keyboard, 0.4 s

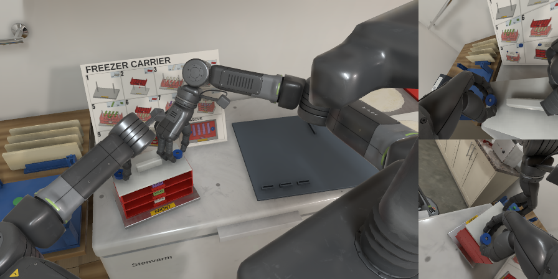R -87 645 620, 0 100 0, -68 0 -73, 28, tips 15 25 124, 24 68 126, 6 68 125, -10 40 65, -22 39 58. L -231 644 550, 1 100 1, 85 0 -53, 29, tips 15 -24 124, 24 -68 126, 6 -68 125, -10 -40 62, -22 -40 56. Base. Camera 782, 0 69 72, 100 0 0

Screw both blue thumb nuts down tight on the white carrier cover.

R> e3 x8 thumb 1 1 0 index 0 -3 0 middle 0 -5 0 L> e3 x9 index 0 7 0 middle 0 7 0 ring 0 0 1 little 0 0 1
